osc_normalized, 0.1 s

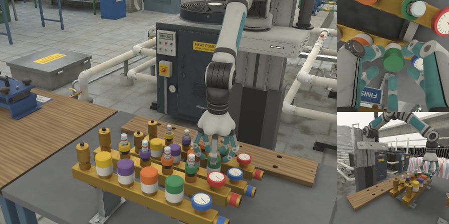R 725 104 144, 0 0 -100, 58 82 0, 53, tips 0 -34 146, 33 -10 146, 20 28 146, -21 28 146, -32 -11 146. Base. Camera 1520 390 712, -78 -43 -45, -49 87 0

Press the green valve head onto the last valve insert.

[-0.042, -0.044, 0.118, 0.000, -0.003, -0.014, 0.32, 0.000, 0.000, 0.000, 0.000, 0.000, 0.000, 0.000, 0.000, 0.000, 0.000, 0.000, 0.000, 0.000, 0.000, 0.000, 0.000, 0.000, 0.000]
